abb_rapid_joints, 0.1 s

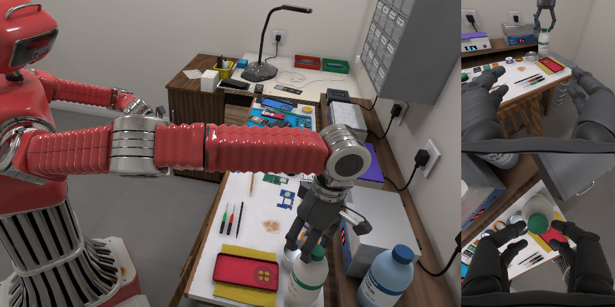R joints -32 128 14 40 -46 90 -41, 518 -704 943, 0 0 -100, -99 -17 0, 39, tips 19 -26 147, 18 29 147, -18 27 146, -18 -27 146. L joints 77 9 -75 114 -146 38 -54, 441 -266 925, 24 -95 -21, -97 -25 0, 108, tips 19 62 147, 18 -62 147, -18 -62 147, -18 62 147. Torso joints 255. Camera 139 -928 1446, 47 66 -58, 84 -54 6
T_ROB_R: MoveAbsJ [-31.8,127.7,13.8,39.8,-45.9,89.9,-40.7], vmax, fine, tool0;
T_ROB_R: g_MoveTo 39.5;
T_ROB_R: Set_thumb [18.7,-26.5,146.8];
T_ROB_R: Set_index [18.4,29.0,146.6];
T_ROB_R: Set_middle [-18.4,27.1,146.4];
T_ROB_R: Set_ring [-18.4,-27.2,146.3];
T_ROB_L: MoveAbsJ [77.0,9.3,-74.7,114.0,-146.4,38.3,-54.0], vmax, fine, tool0;
T_ROB_L: g_MoveTo 107.9;
T_ROB_L: Set_thumb [18.9,62.2,146.6];
T_ROB_L: Set_index [18.4,-61.7,146.6];
T_ROB_L: Set_middle [-18.4,-61.9,146.9];
T_ROB_L: Set_ring [-18.4,61.6,146.7];
Set_torso [255.2];

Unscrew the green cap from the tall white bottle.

T_ROB_R: MoveAbsJ [-31.9,127.7,13.9,39.7,-46.0,90.1,-41.0], vmax, fine, tool0;
T_ROB_R: g_MoveTo 31.1;
T_ROB_R: Set_thumb [18.7,-17.4,146.8];
T_ROB_R: Set_index [18.4,28.7,146.7];
T_ROB_R: Set_middle [-18.4,16.4,146.3];
T_ROB_R: Set_ring [-18.4,-16.5,146.3];
T_ROB_L: g_MoveTo 108.3;
T_ROB_L: Set_thumb [18.8,62.4,146.5];
T_ROB_L: Set_index [18.4,-61.8,146.6];
T_ROB_L: Set_middle [-18.4,-62.3,146.8];
T_ROB_L: Set_ring [-18.4,62.3,146.6];
